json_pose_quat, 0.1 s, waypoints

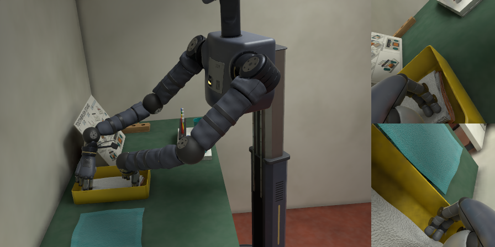R 625 -222 41, 15 -19 -97, 37 92 -12, 21, tips 15 29 124, 23 65 125, 6 65 125, -10 40 66, -21 39 59. L 448 -140 40, 3 -13 -99, 35 93 -11, 12, tips 14 -36 124, 23 -62 123, 6 -65 122, -10 -43 56, -22 -42 51. Base. Camera 745 1304 906, -33 -86 -38, -92 38 -7
{"right": {"position": [0.625, -0.222, 0.041], "rotation": [0.092, 0.181, 0.976, -0.079], "gripper": 0.021, "thumb": [0.015, 0.029, 0.124], "index": [0.023, 0.065, 0.125], "middle": [0.006, 0.065, 0.125], "ring": [-0.010, 0.040, 0.066], "little": [-0.021, 0.039, 0.059]}, "left": {"position": [0.448, -0.140, 0.040], "rotation": [0.024, 0.178, 0.982, -0.062], "gripper": 0.012, "thumb": [0.014, -0.036, 0.124], "index": [0.023, -0.062, 0.123], "middle": [0.006, -0.065, 0.122], "ring": [-0.010, -0.043, 0.056], "little": [-0.022, -0.042, 0.051]}, "base": [0.000, 0.000, 0.000]}

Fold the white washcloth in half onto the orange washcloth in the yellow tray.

{"right": {"position": [0.627, -0.215, 0.048], "rotation": [0.096, 0.180, 0.977, -0.058], "thumb": [0.015, 0.028, 0.125], "index": [0.024, 0.065, 0.125]}, "left": {"position": [0.450, -0.137, 0.047], "rotation": [0.028, 0.179, 0.983, -0.043], "thumb": [0.014, -0.037, 0.124], "index": [0.022, -0.062, 0.123], "middle": [0.006, -0.065, 0.123], "ring": [-0.010, -0.044, 0.055], "little": [-0.021, -0.042, 0.051]}, "base": [0.000, 0.000, 0.001]}
